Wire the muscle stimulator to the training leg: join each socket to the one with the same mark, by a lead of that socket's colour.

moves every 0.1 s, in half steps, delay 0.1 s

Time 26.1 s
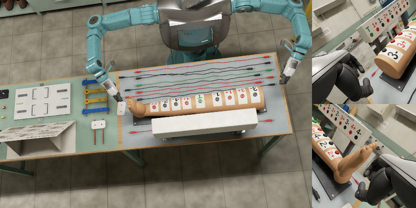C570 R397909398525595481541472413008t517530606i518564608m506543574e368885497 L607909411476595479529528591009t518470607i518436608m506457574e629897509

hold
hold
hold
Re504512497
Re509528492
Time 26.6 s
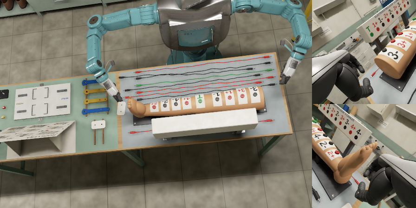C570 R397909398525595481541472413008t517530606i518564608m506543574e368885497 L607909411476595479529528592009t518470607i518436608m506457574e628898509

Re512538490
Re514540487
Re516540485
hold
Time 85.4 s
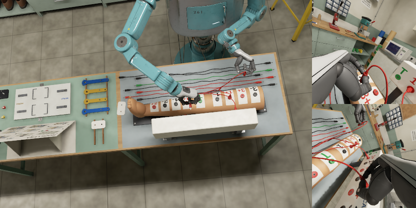C570 R491882374503592461600500507001t518535606i518557608m507545563e418844440 L561897415490539408401500511001t517465606i518442607m507455565e585903512

R500500500
Rm500500502 L502500500
hold
hold
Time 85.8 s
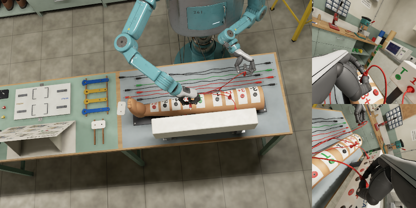C570 R491882374503592461600500506001t517535606i518557608m507544565e418844440 L561897414490539408401500511001t517465606i518442607m507455565e585903512

hold
R500520498 L495496470
R498540498502498500500 L488490441500498498500
R495552497504498499500 L484486424499498496500e478494425
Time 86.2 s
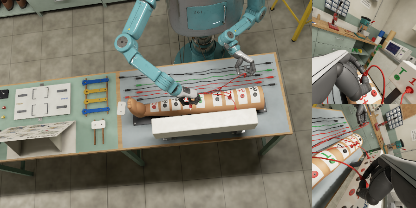C570 R491885374503592461600500507001t517535606i518557608m507545566e418844440 L560896410490539408401501511001t517465606i518442607m507455565e584903510

R495550495504498499500 L484490422499500496500e497486415
R497546496502498502500 L488514433t501498499i500503499m500501501e503486437
R497542496502498502500 L491538451498500498500t501497499e496492466
R496536499 L495546474t501496499i501504498m500500499
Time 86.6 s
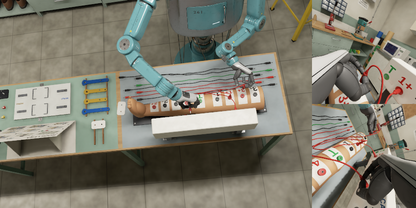C570 R490896373503593464600500508001t517535606i518557608m507545566e420850441 L557898394492538408401503510001t517465606i518442607m507456566e581901493

R496528499502498500500 L497540492t501497499
R500516500 L500524502i501503499
Lt500498499i500502499
Lm500500501
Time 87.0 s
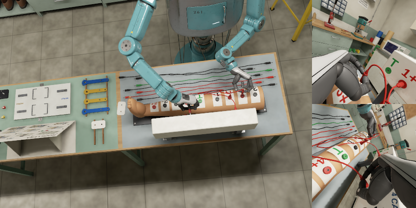C570 R490900373504594465600500509001t517535606i518557608m507545566e421852441 L557904393492537408401504510001t518465606i519442607m507455564e581901494

hold
Lt501498499
hold
hold
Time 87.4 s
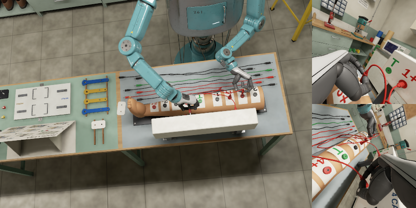C570 R490900373503594465600500509001t517535606i518557608m507545566e421852441 L557904393492538408401503510001t518465606i518442607m507455565e581901494

R500500498
R501502494 L500506498502502498500
R506504487 L501512496504502497500
R506504487500502500500 L503514495504502497500
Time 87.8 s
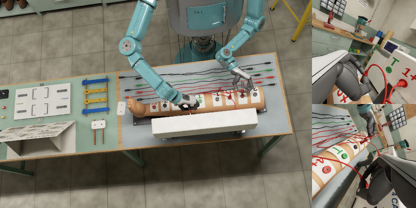C570 R490901372503594465600500509001t517535606i518557608m507545566e423852440 L557905393491539408401504511001t518465606i518442607m507455565e581901494

R506504489 L503512495
R504504489 L503510495
R504504489 L503510495
R502502489 L502510498
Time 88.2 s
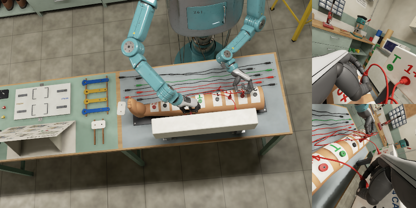C570 R491901370503594465600500508001t517535606i518557608m507545566e425852439 L558907392491540409401505512001t518465606i518442607m507455565e582901494

R500498490 L500510502
L498506502
R499500496i501496498
Ri501496497 Lt499497499i500503498
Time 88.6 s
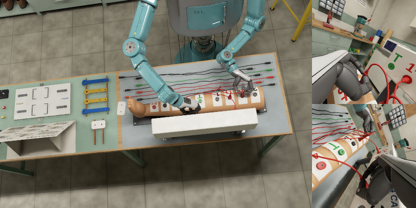C570 R492901368503594465600500509001t518535606i518557608m507545566e426852439 L558909392491539408401505512001t519465606i518442607m507455565e582901494

Lt499496499i501504498
Rm500500499 Lt499495498i501505498m500500499
Rt500506497i501494496 Lt500493497i501507497
R498502498t501512494i502488493 Lt501485492i503514492m499500500
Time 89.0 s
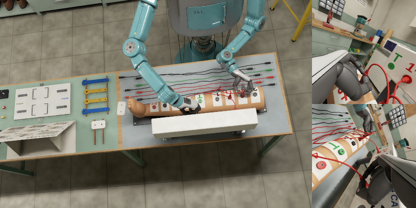C570 R492901368503593465600500509001t518535606i519557607m507545565e426852439 L558909392491539409401505512001t518465606i518442607m507455565e581901494

Rt502518490i504483489 L498504498t503477485i505521485
Rt502519489i504482488m500500499 Lt503475483i505522483m500500499
R500502498t501515492i502486491m500501498 Li506523483
R499500494 L498506500
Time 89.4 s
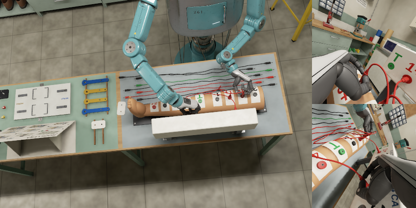C570 R491902368503594465600500509001t518535607i518557607m507545564e427852439 L558909392491539408401505512000t519464607i519442608m506455564e581901494

R499500492t502518489i504484489 L498508500i505523482
R498500488t502520487i504482487 L496512501
R497500484t503522485i505480485 L496516501
R497498480t503524483i505478483 L496522501
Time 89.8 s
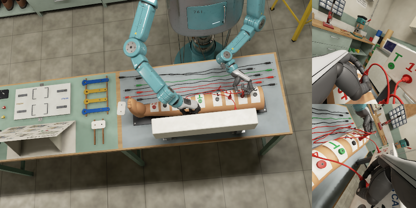C570 R491902367503594465600500509001t518535607i519557607m507546563e428852438 L558910392491539408401505512000t519464607i519442608m507455564e581901494

R495498481t503525482 L494522501
R494498479 L494526503
R493498475 L494528503
R493500475 L494526503
